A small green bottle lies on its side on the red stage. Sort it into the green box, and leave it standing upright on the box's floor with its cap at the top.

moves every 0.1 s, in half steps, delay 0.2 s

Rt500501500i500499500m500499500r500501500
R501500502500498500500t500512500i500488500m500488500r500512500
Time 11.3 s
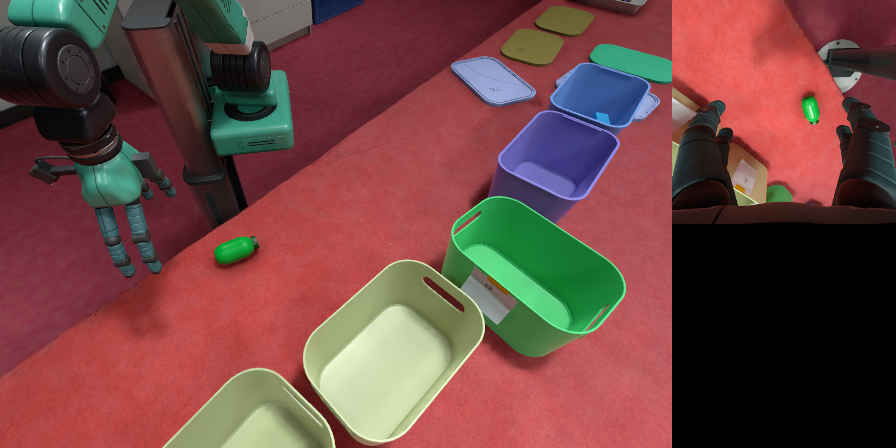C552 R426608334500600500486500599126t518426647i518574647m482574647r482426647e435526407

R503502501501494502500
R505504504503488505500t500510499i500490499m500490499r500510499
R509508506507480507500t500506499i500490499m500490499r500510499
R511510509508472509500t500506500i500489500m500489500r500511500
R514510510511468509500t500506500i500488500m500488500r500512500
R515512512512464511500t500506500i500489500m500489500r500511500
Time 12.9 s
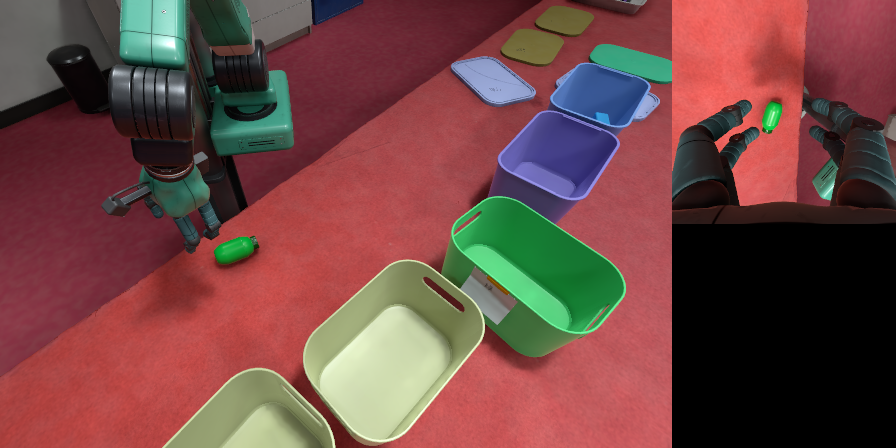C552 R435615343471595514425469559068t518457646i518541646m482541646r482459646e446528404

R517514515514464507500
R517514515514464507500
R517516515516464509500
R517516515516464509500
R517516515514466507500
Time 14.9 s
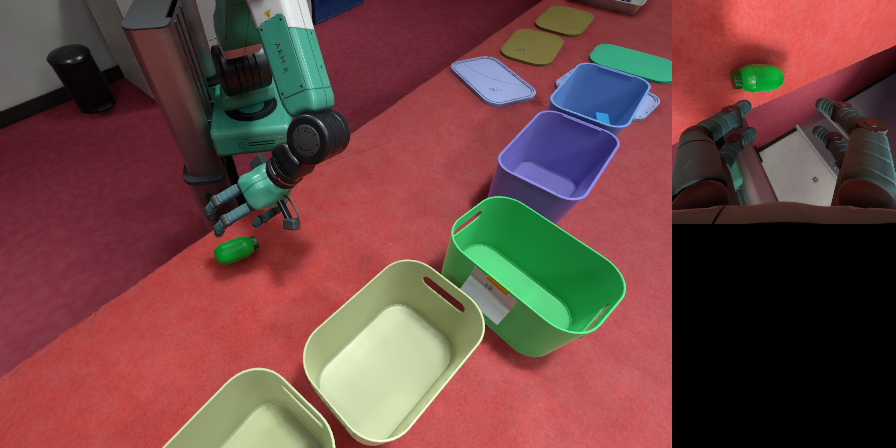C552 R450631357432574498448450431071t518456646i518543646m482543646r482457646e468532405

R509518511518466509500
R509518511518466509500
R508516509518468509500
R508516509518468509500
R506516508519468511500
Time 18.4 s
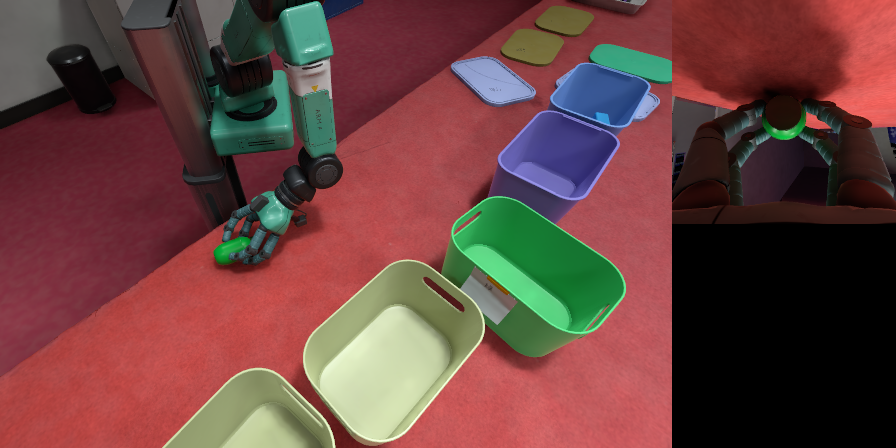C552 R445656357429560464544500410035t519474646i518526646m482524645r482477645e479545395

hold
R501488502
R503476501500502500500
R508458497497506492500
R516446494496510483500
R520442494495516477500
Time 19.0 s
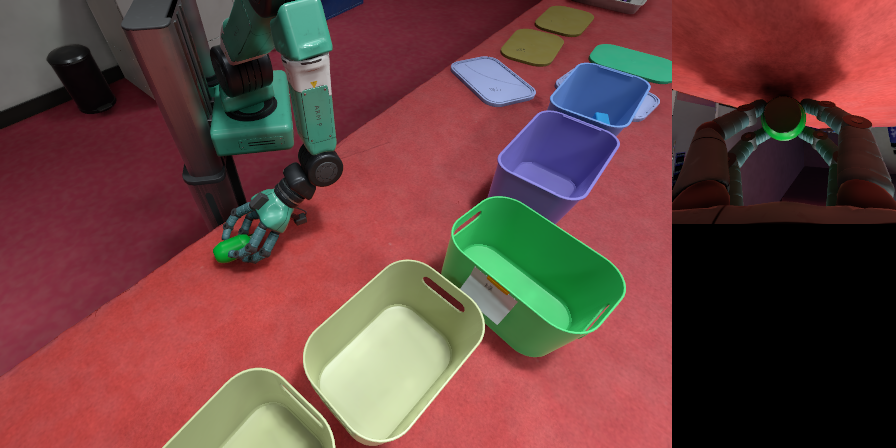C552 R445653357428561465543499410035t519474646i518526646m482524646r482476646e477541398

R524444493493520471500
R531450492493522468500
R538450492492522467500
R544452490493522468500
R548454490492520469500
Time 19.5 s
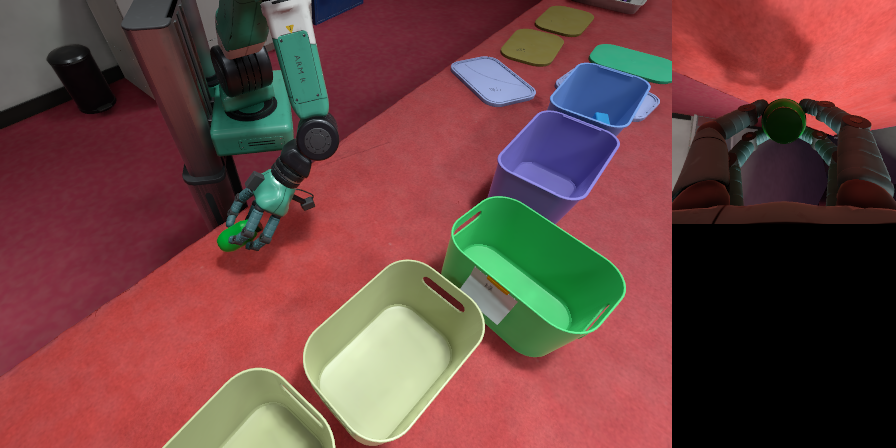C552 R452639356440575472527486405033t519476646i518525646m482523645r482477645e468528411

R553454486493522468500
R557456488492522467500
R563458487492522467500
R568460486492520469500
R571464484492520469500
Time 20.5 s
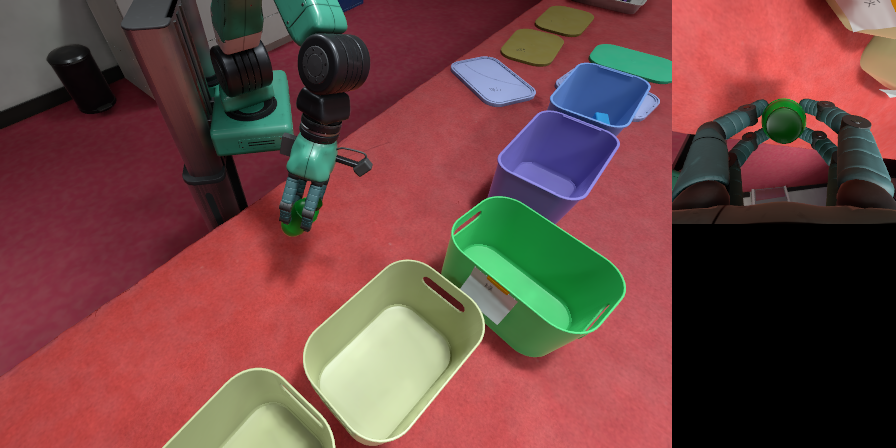C552 R487618349480595476476472407033t519476646i518525646m482523645r482477645e464522420

R598474481491522468500
R599476480491522468500i500492498r500506498
R604480479492520467500
R604482479493520468500
R605484481492520469500t500506498i500490497m500493498r500508498
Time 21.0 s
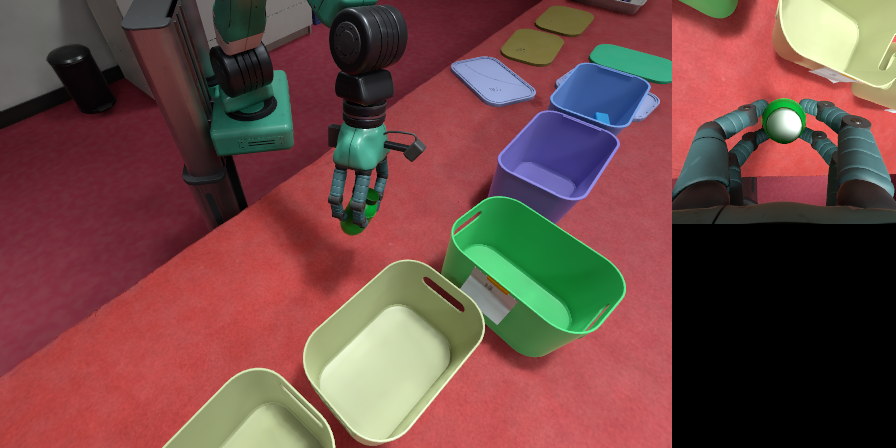C552 R512611345502596472451476416033t519476646i518525646m482523645r482477645e469525419

R605486481492520469500i500492498m500495499r500506499
R607488480493518471500i500490497m500493498r500508498
R605492478494516473500t500507498i500488497m500491498r500510497
R607496480493516476500t500508497i500487496m500490497
R607496480495514477500
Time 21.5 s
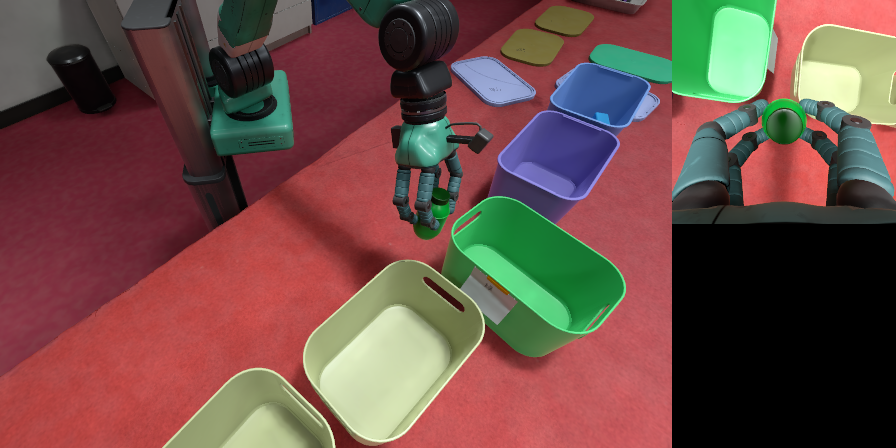C552 R540608339521591464433487427032t519476645i518524645m482522645r482478646e479530415

R607496480495512482500t499506498i500490497m500494498r500508497
R602500480496510483500t499504499i500492498m500495499r500506498
R594502483496508486500i500493498m500496499
R578502484495506489500t500506498i500492498m500494498r500507498
R554502488497504492500t500505499i500493499m500496499r500506499
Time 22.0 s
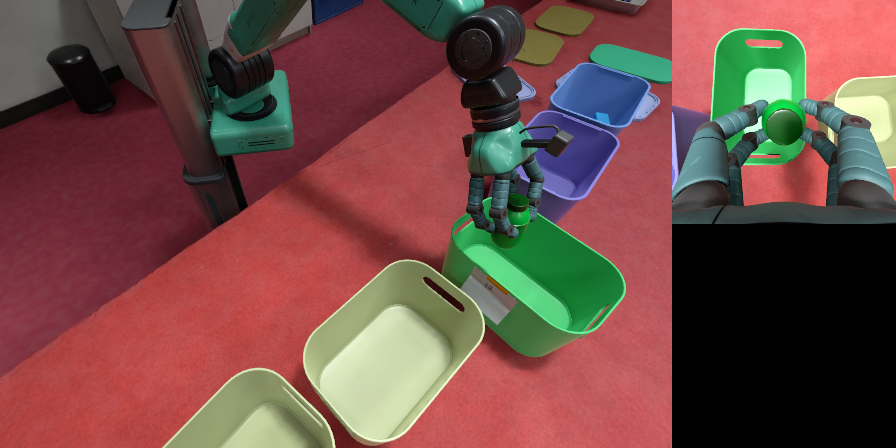C552 R568607334532585458423497436032t518476645i518524645m482522645r482477645e494542410

R534502494499502496500
R515500497
R504498499499500498500
hold
hold
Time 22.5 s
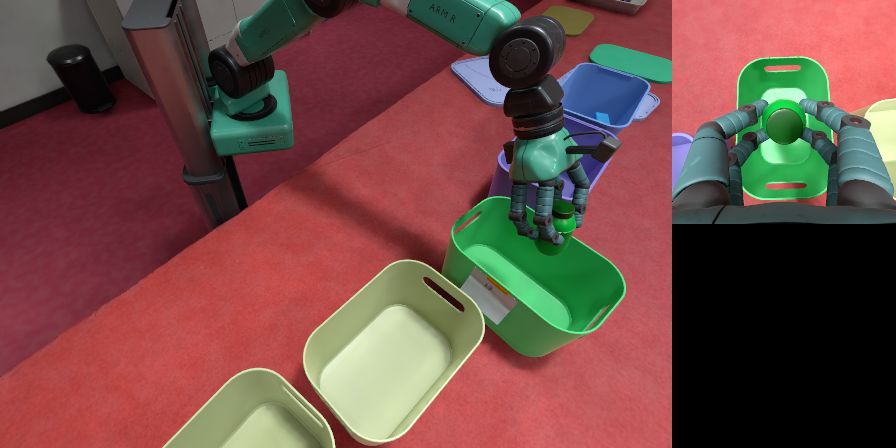C552 R579607332535583456421500438032t519476646i518524646m482523646r482477646e499548408

hold
R500510500
R500522500501500502500
R502542499506498506500
R502560496511496509500
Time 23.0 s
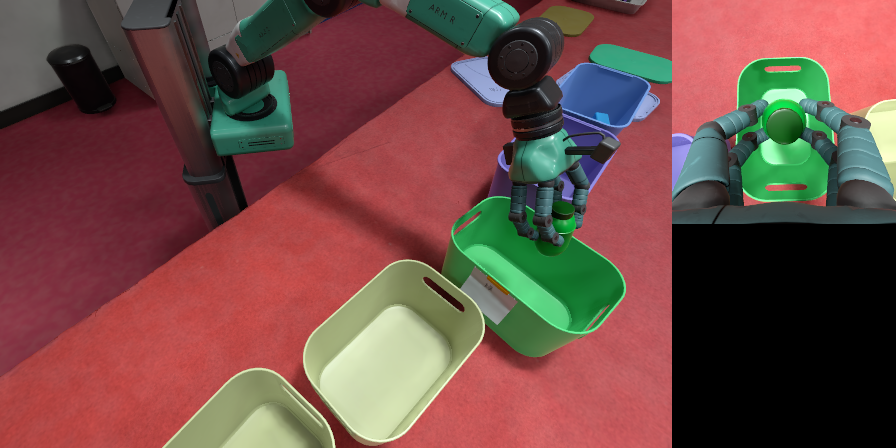C552 R579609332535583456421500438032t519476646i518524646m482523646r482477646e499549408

R504576495515494516500
R506582494517492518500
R507586493514494514500
R506586491508496509500
R506582494505498504500
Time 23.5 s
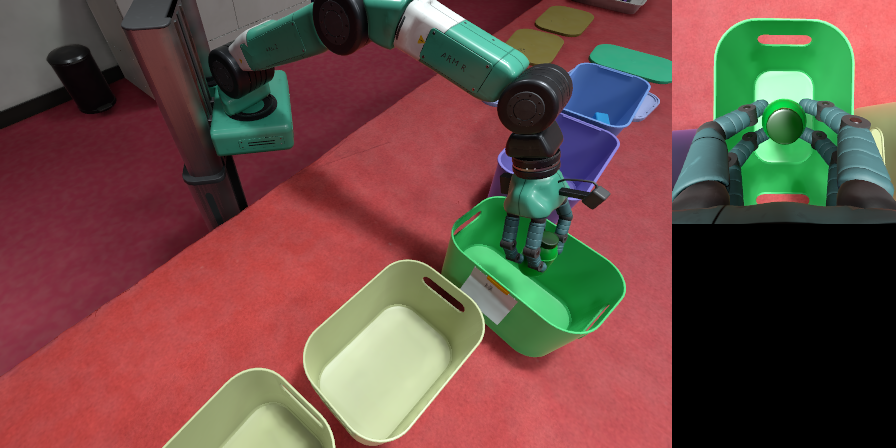C552 R579628331526591468425498434032t519476646i518524646m482523646r482477646e506564401

R505574497
R502556496
R501544497
R502530499
R502522499
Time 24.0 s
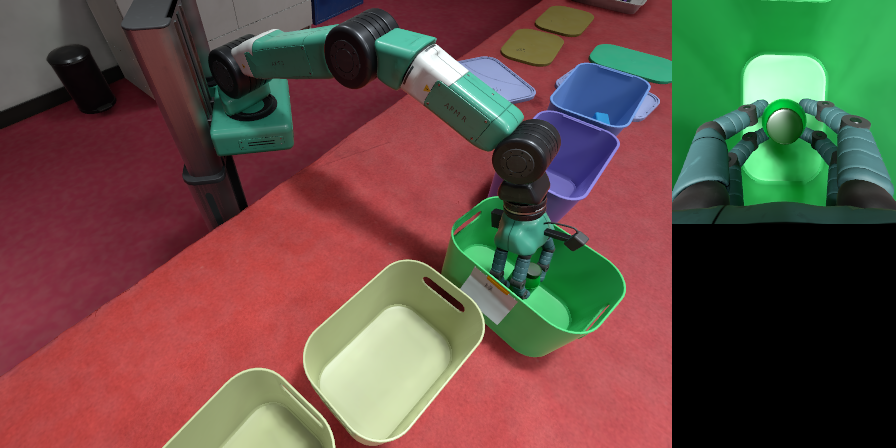C552 R580645330524592470425498434032t519476646i518524646m482523646r482477646e509573398

R502514499
R502512499
R500508500
R500506500
hold
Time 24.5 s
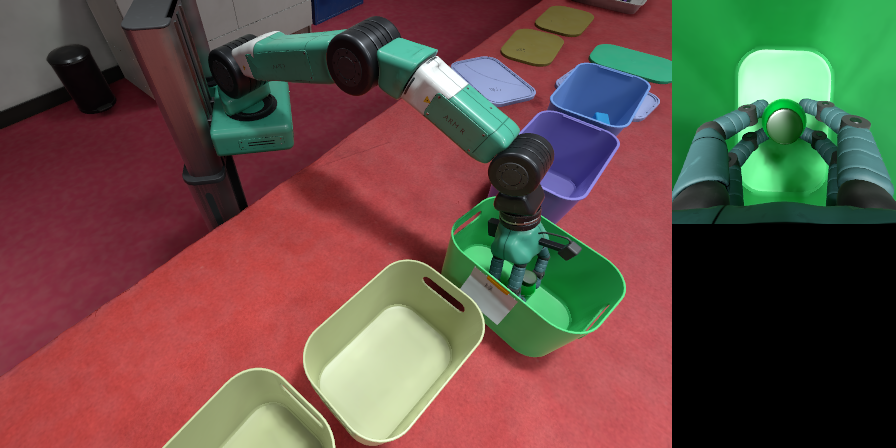C552 R581650330524592470425498434032t519476646i518524646m482523646r482477646e510575397

hold
Rt500502499i500496499m500498499r500503499
Rt500499500i500499500m500499500r500501500
Rt500498500i500502500m500502500r500498500
Rt500496500i500504500m500504500r500496500
Rt500489500i500511500m500512500r500488500
Rt500488501i500513501m500514501r500485501
Rt500492501i500509501r500489501
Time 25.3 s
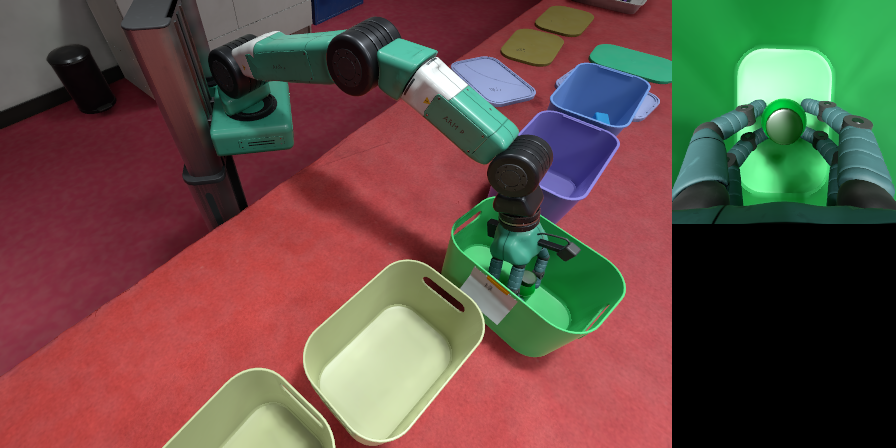C552 R581650330524592470425498434043t519470646i518529646m482527646r482473646e510575397

Ri500504500r500495500
Rm500502500r500499500
hold
R500494500
R498482501
R498460504
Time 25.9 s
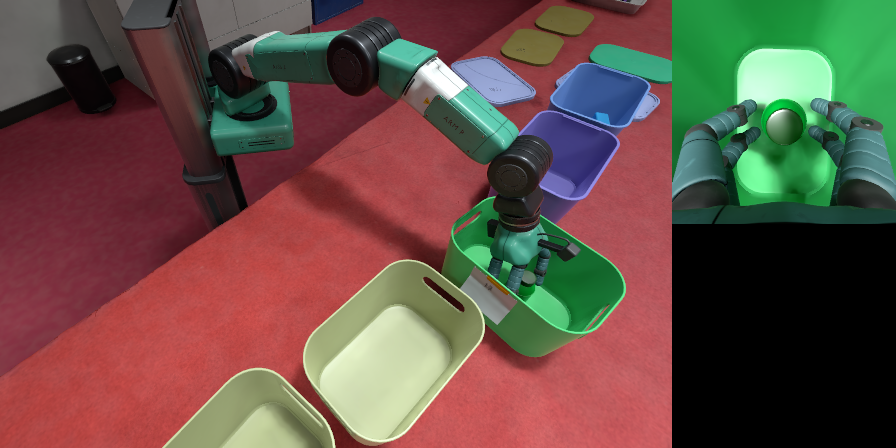C552 R581650330524592470425498434060t519462647i518538646m482538647r482462647e510575397

R494436506
R492414510
R490398514
R486388519
R484388523
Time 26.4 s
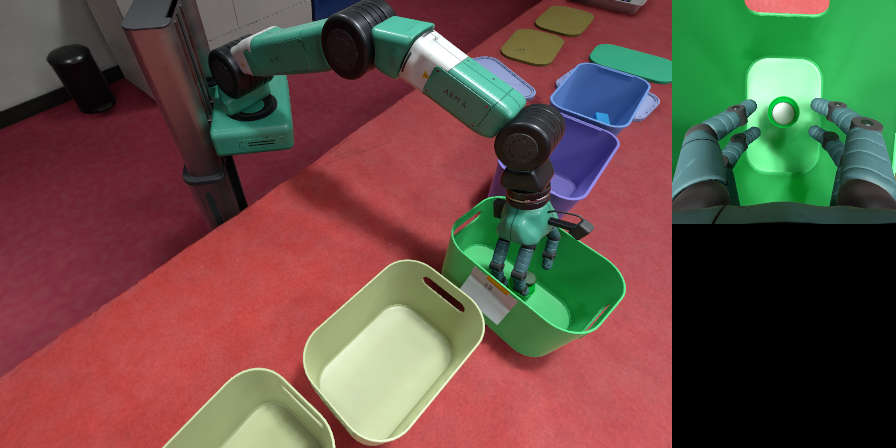C552 R579632332525592470425498434060t519462647i518538646m482538647r482462647e507566400

R482396524
R483408521
R487428516
R491452511
R496474508
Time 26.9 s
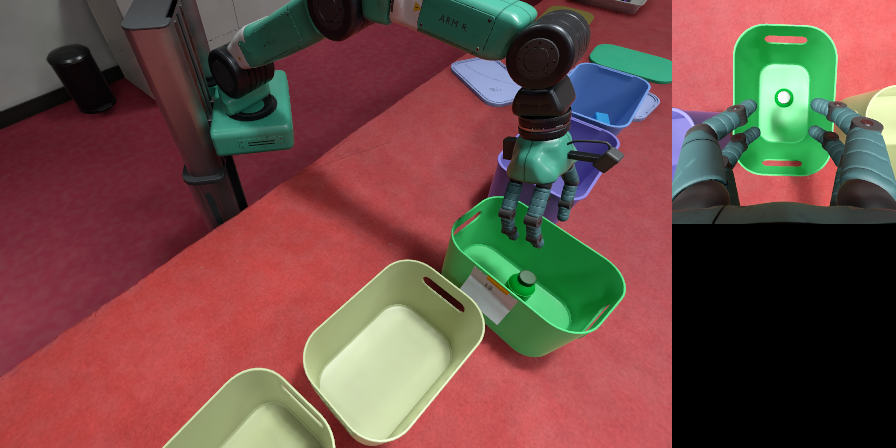C552 R575607337525592470425498434060t519462647i518538646m482538647r482462647e502554405

hold
hold
hold
hold
hold
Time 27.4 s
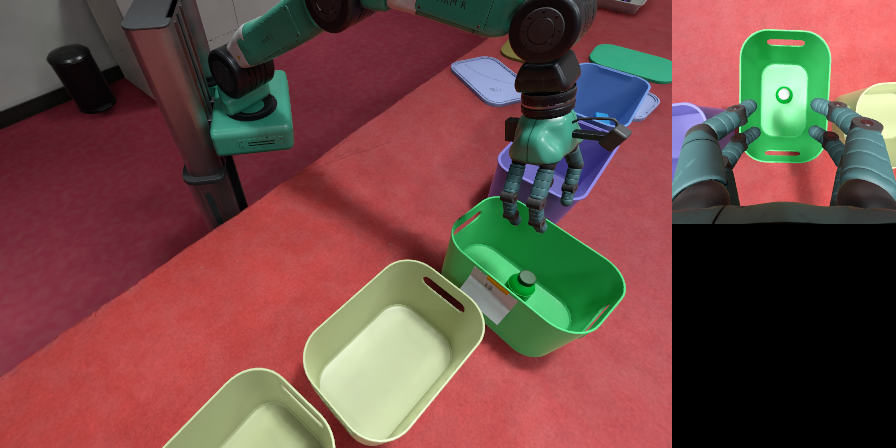C552 R574603338524592470425498434060t519462647i518538646m482538647r482462647e501553406

hold
hold
hold
hold
hold
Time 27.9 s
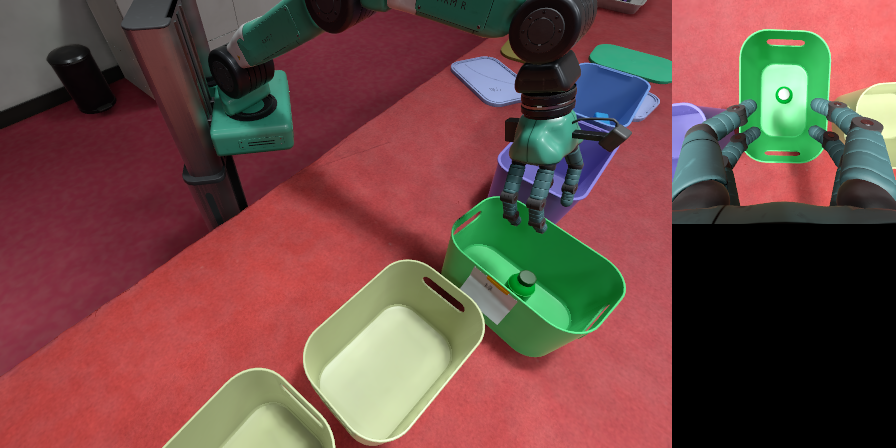C552 R574603338524592470425498434060t519462647i518538646m482538647r482462647e501553406

done
